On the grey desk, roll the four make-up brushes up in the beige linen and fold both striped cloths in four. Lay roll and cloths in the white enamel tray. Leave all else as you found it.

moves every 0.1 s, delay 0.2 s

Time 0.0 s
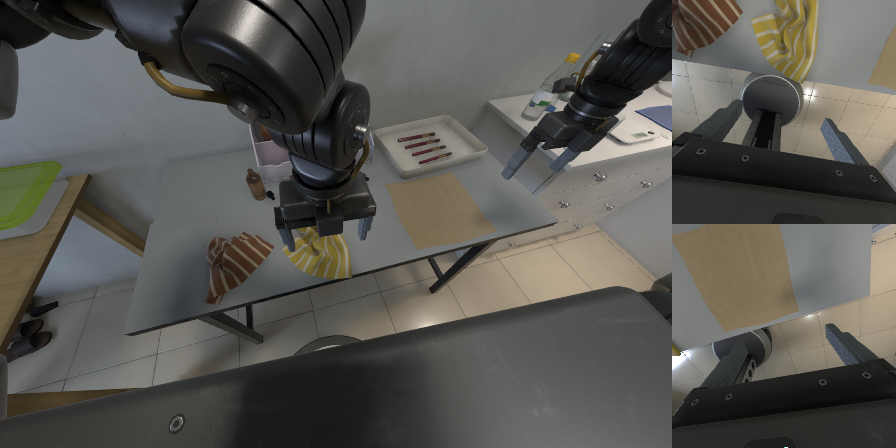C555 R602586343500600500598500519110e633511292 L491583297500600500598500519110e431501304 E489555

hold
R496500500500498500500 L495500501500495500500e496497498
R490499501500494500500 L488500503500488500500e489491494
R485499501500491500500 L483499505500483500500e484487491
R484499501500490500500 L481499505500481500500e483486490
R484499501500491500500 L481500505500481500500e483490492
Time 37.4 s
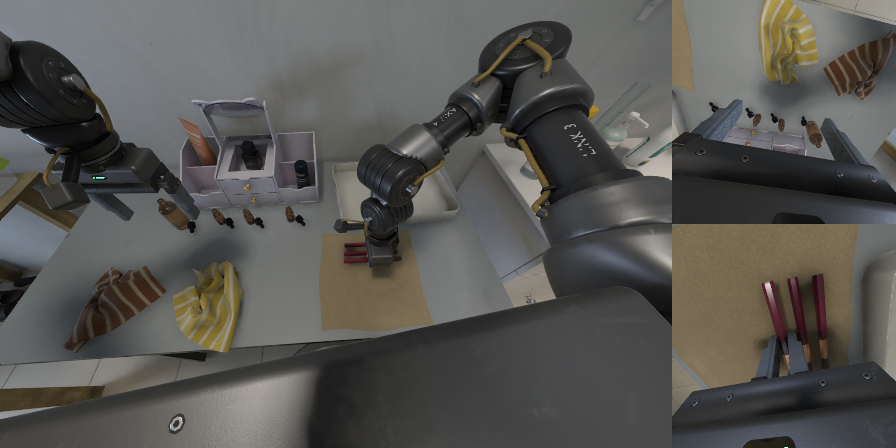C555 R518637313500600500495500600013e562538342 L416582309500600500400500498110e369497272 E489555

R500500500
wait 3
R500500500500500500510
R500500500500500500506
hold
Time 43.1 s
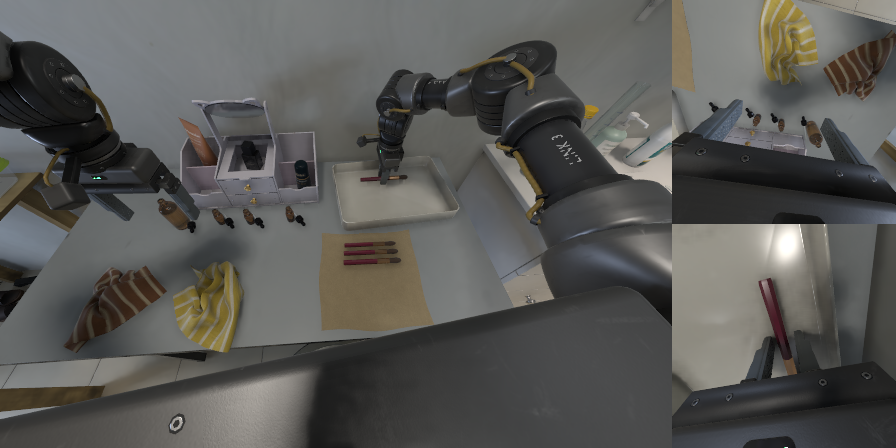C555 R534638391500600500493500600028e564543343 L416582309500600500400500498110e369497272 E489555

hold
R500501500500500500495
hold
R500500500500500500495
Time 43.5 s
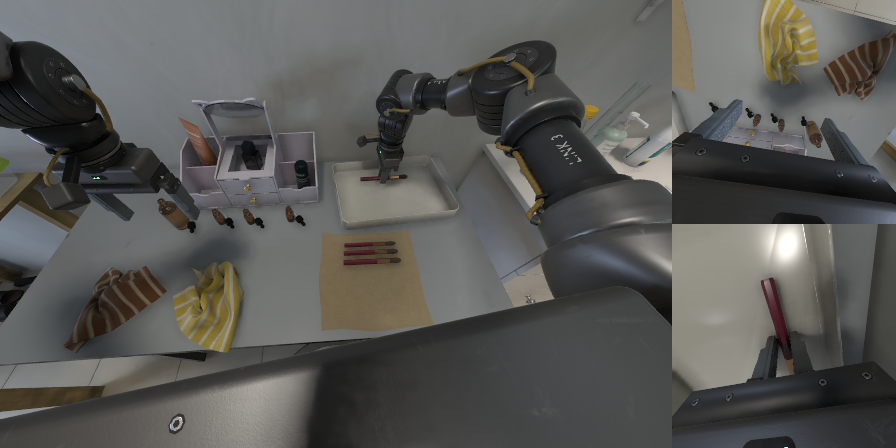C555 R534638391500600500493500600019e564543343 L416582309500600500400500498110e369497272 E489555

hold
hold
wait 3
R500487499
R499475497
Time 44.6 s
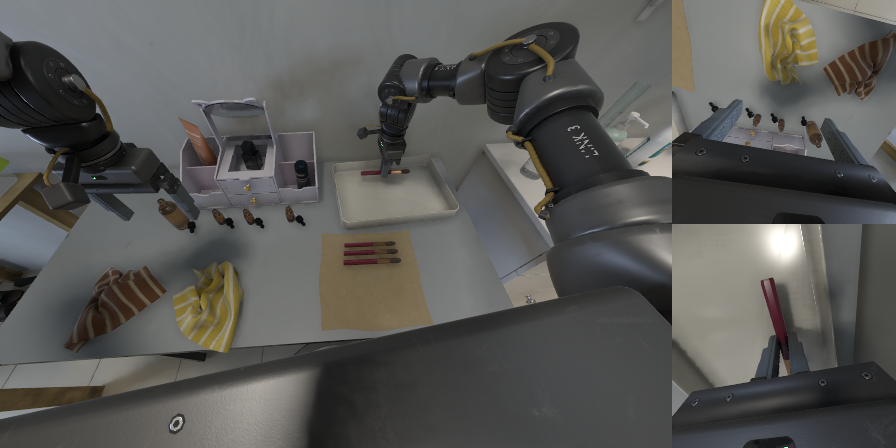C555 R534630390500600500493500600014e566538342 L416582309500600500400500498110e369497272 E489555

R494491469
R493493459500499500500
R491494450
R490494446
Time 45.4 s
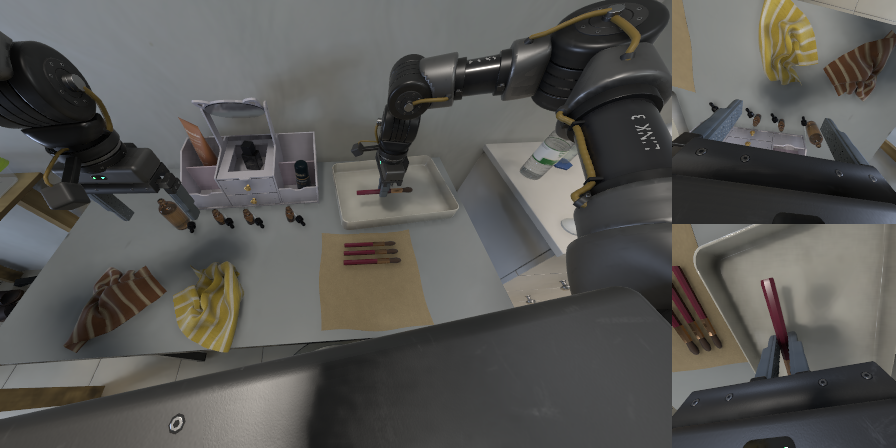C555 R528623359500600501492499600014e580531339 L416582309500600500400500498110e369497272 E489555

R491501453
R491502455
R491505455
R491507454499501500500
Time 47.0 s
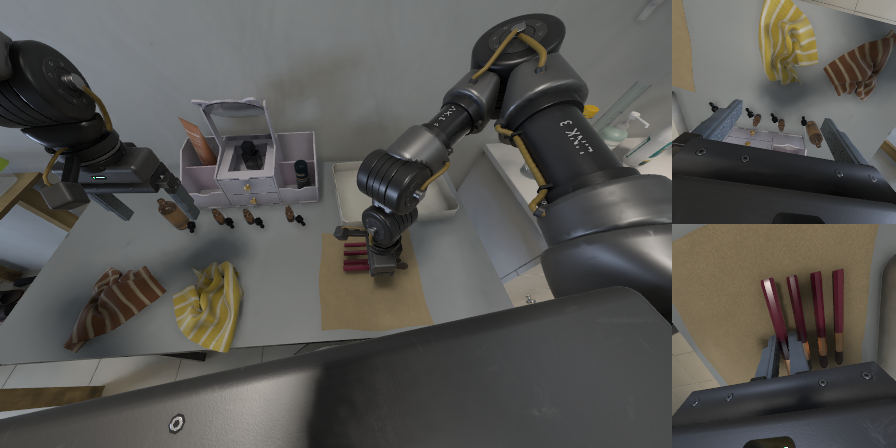C555 R518635307500600500495501600014e558536342 L416582309500600500400500498110e369497272 E489555

R500509500
hold
hold
hold
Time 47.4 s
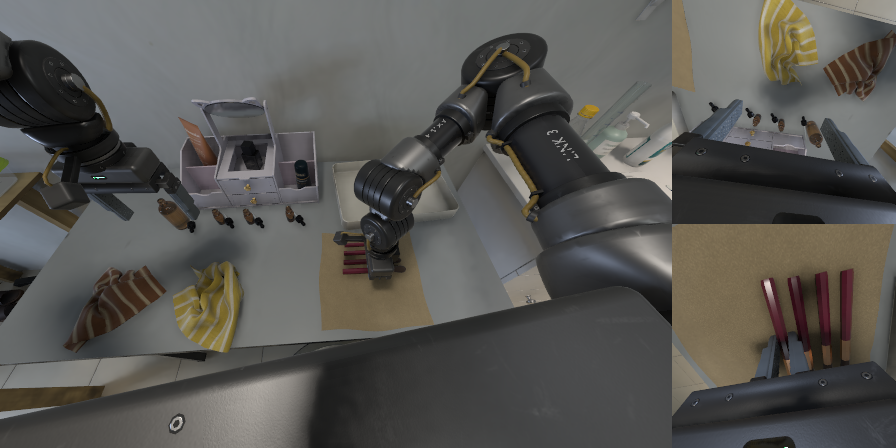C555 R518639307500600500495500600014e557541343 L416582309500600500400500498110e369497272 E489555

hold
hold
hold
R501499500
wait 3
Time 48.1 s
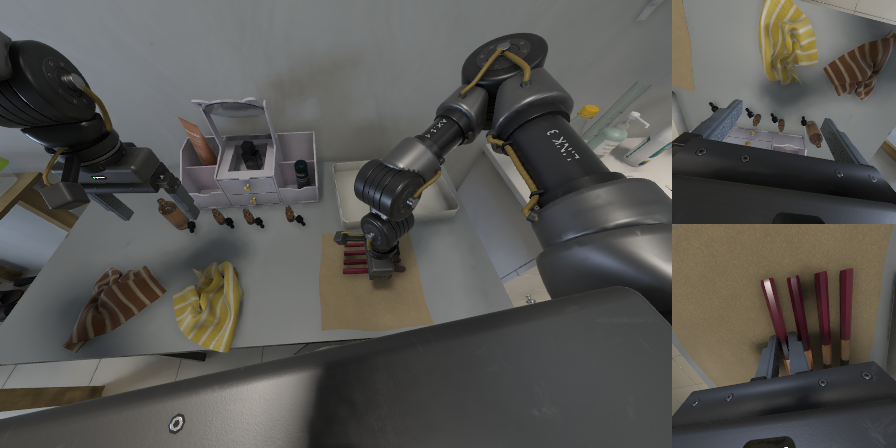C555 R518639307500600500495500600014e558541343 L416582309500600500400500498110e369497272 E489555

R500500500500500500510
R500500499500500500506
hold
hold
hold
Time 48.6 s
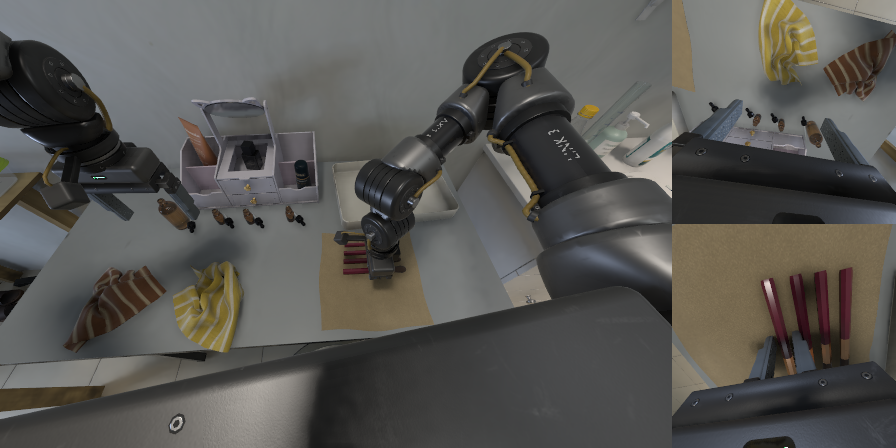C555 R518639307500600500495500600024e558541343 L416582309500600500400500498110e369497272 E489555

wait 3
R501487501500500500503
R501474501500500500504
R502467501
R502470501
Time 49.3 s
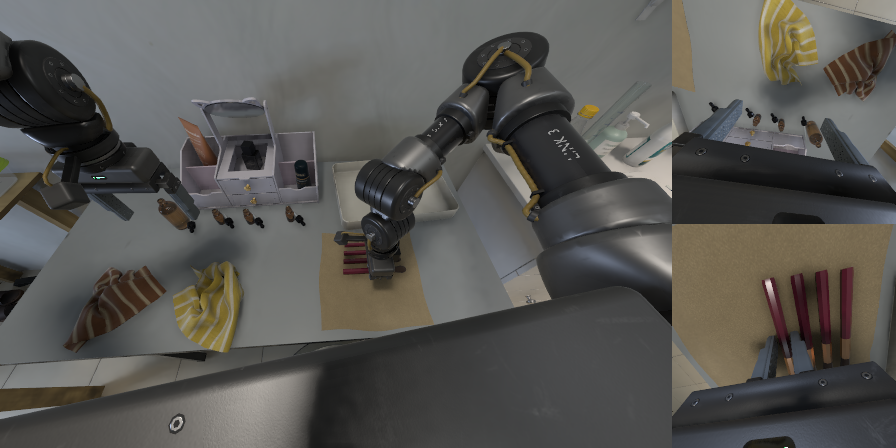C555 R518637307500600500495500600020e558539342 L416582309500600500400500498110e369497272 E489555

R501481501
hold
hold
R500500500
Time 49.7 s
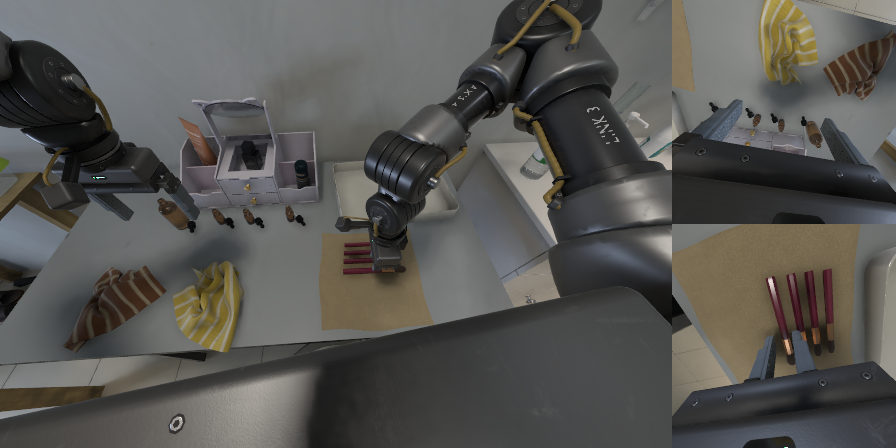C555 R519626307500600500495500600024e561528341 L416582309500600500400500498110e369497272 E489555

hold
B496500497
B484500486
B468501471
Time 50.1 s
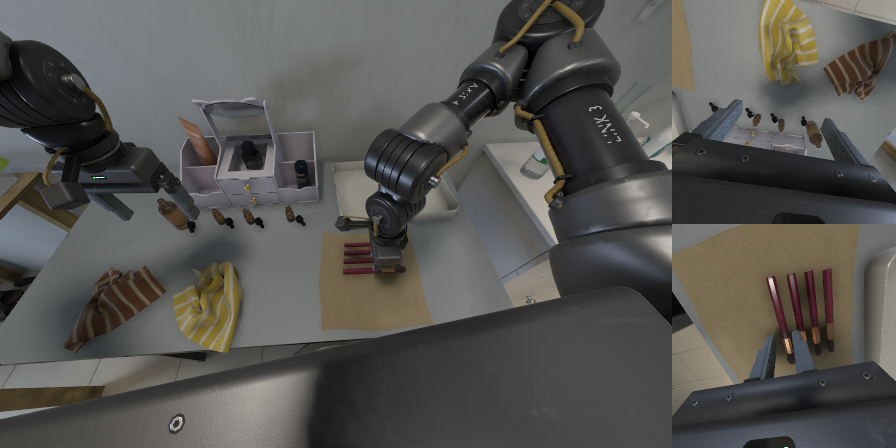C555 R519626307500600500495500600024e561528341 L416582309500600500400500498110e369497272 E489555

L502498497 B453502457
R503498496 B446502451
B445502452
B452502458
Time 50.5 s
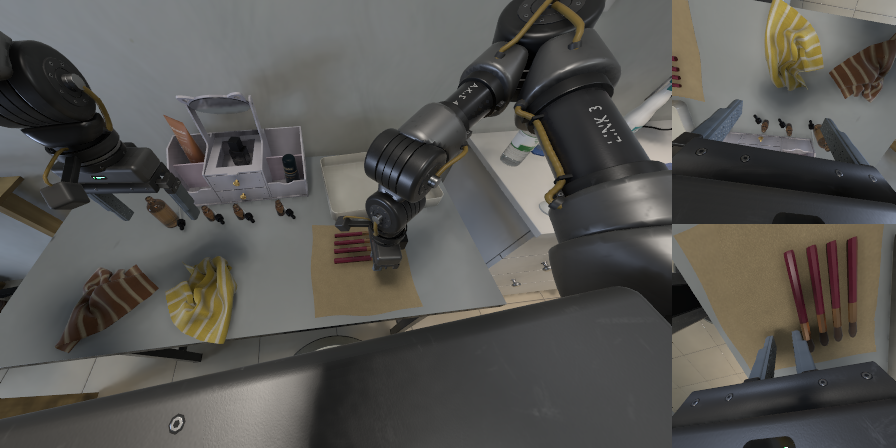C555 R519626307501600499495501600024e561528340 L416582309500600499400500498110e369497271 E489555

B465501469
R498501502500500500500 B482500485
L499501502
hold
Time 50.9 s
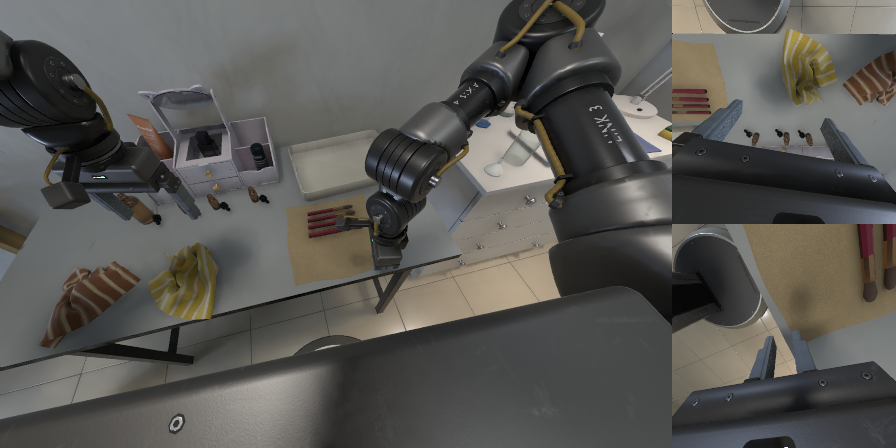C555 R519625308500600500495500600024e561528342 L416582310500600500400500498110e368497273 E489555

hold
hold
hold
R500498509500499500500 L506503505500493500495
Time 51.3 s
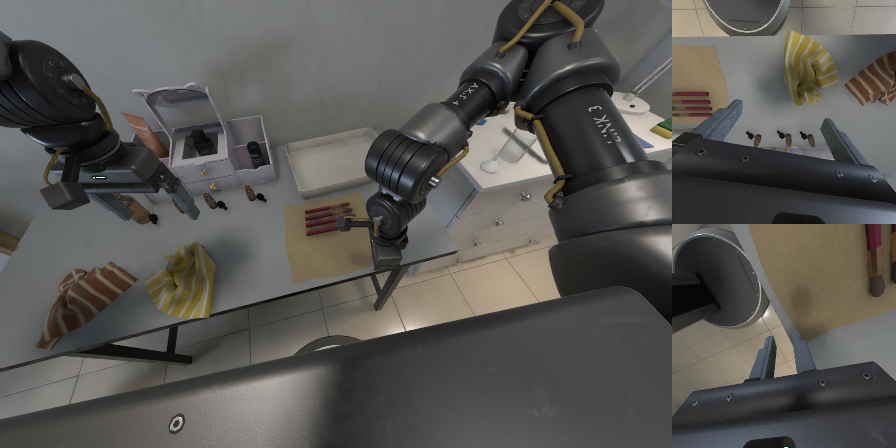C555 R519626307500600500495500600024e561528340 L416582309500600499400500498110e369497271 E489555

R498497520 L511509513500487500490
R498496527500498500500 L515512517500483500500
R499496526 L516511516500483500486
R499495524500498500500 L515510514500483500500
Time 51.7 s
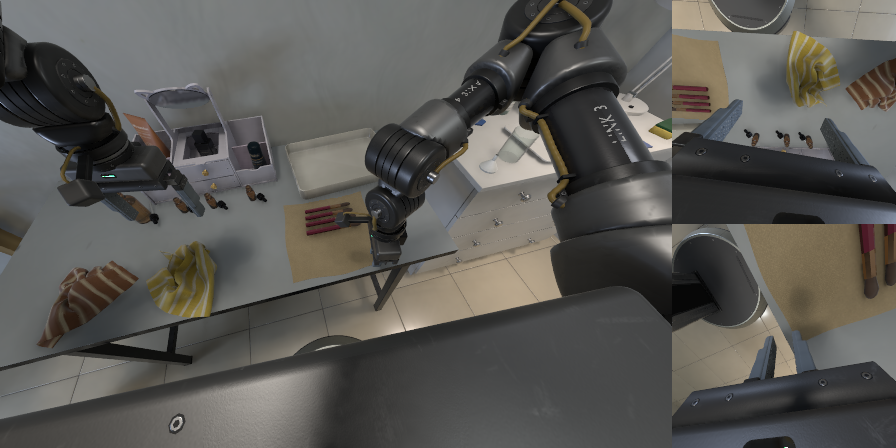C555 R519625311500600500494500600024e564528341 L418583311500600500401500489109e371498275 E489555

R498496523500498500500 L514510514501483500494
R498497523500498500500 L514511516501483500500
R498498523501498500500 L514512516501483500496
R498497523501498500500 L514512516500484500500
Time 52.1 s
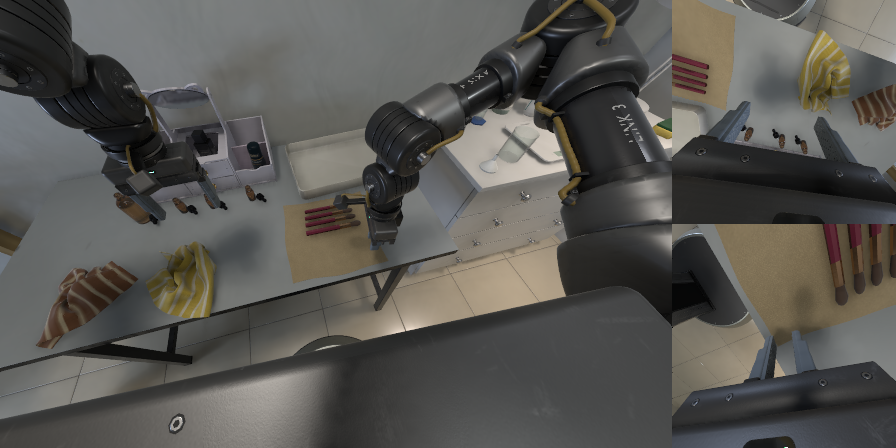C555 R518623321500600500491501600024e569527340 L424588318500600500406500466089e376500283 E489555

R498497523500498500500 L514512515500484500494e515506516
R498498522500498500500 L514512515500483500500
R498499522e500496499 L514512516501483500495
R498499522501498500500e499496499 L514513516501483500500
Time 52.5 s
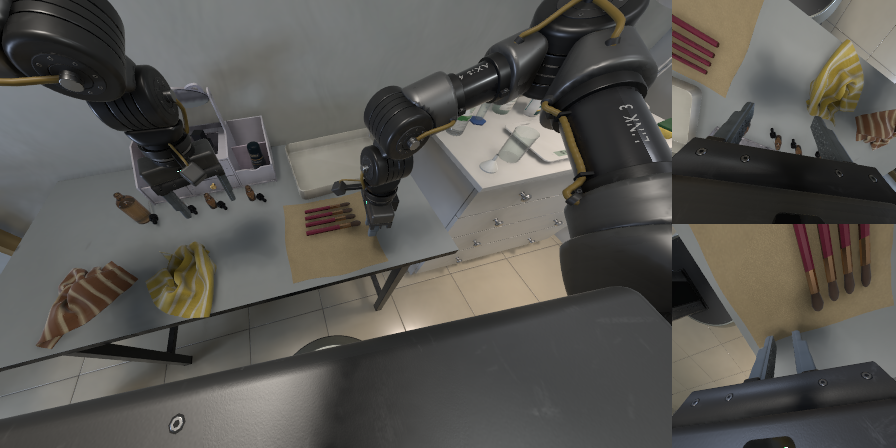C555 R517622330500600500488500599024e571527339 L430593324500600499417500445080e382503290 E489555

R497498522501498500503 L513513516501484500495
R498499521500498500500 L513513515500483500500
R498500521500498500500 L514513515500483500494
R498500521 L514514516500483500500
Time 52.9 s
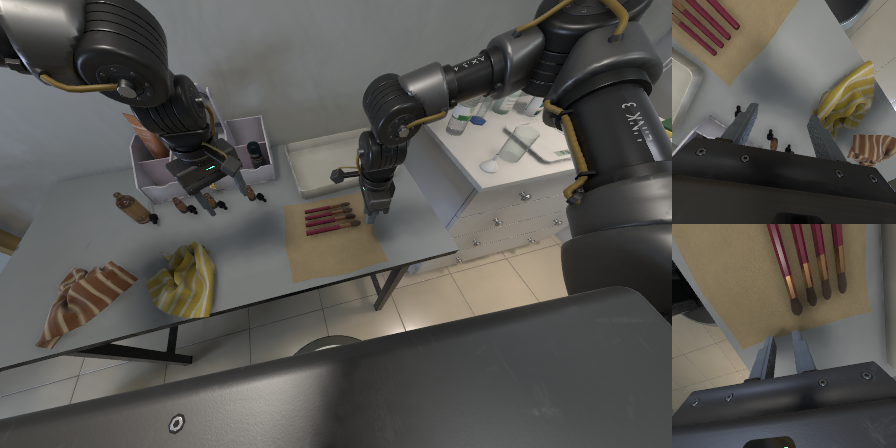C555 R516621339500600500486500599024e571526339 L435598331500600500432500426070e388507297 E489555

R498500521500498500500 L513514516501484500494
R498500520 L513515516501484500500
R498501520500498500500 L513515516501483500494
R498502520501498500500 L513515516500483500500
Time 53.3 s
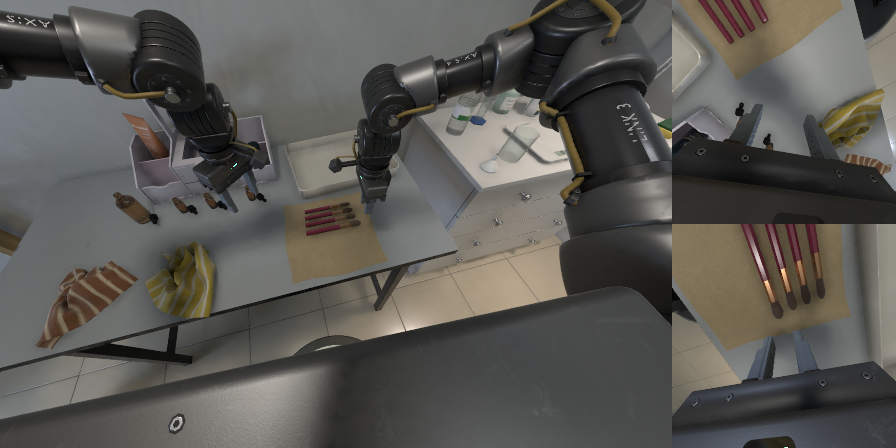C555 R515621348500600500483500599027e570527339 L440603337499600500452500412058e394513302 E489555

R498502520 L513516516500483500494
R498502519500499500500 L513516516500483500500
R498502519500498500500 L513516516501483500494
R498503519 L513517516501484500500e517514509
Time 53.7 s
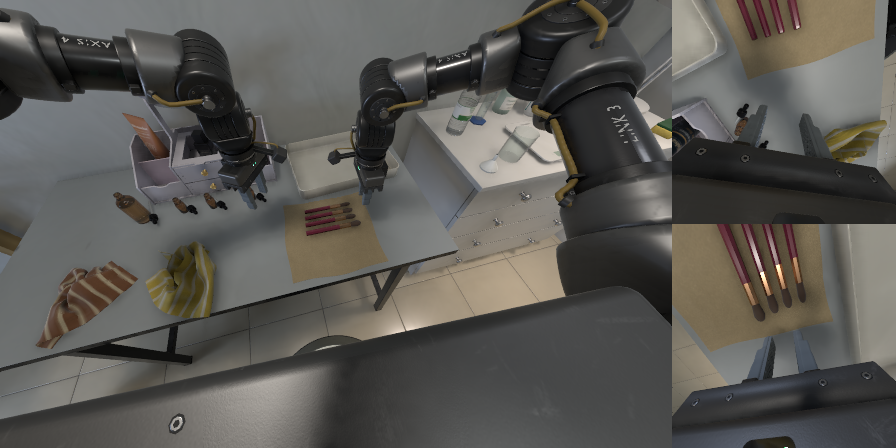C555 R514622356500600500481500598027e568528340 L446610344499600500474499403046e401519308 E489555

R498503519501498500500 L513518516501483500494e518515509
R498503518 L513517516500483500500e519517509
R498503518500498500500 L513517517500483500494e519517508
R497504518 L512518517501484500500
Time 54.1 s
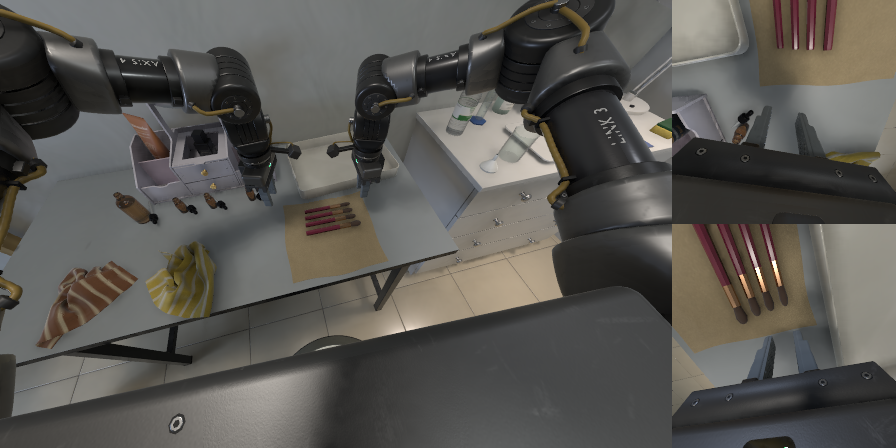C555 R513623364500600500478500598027e564529341 L451617350499600500498500400034e409525312 E489555

R497504516500498500500 L511517515501485500500
R499503510 L507511510500490500500
R500501504 L503504504
hold
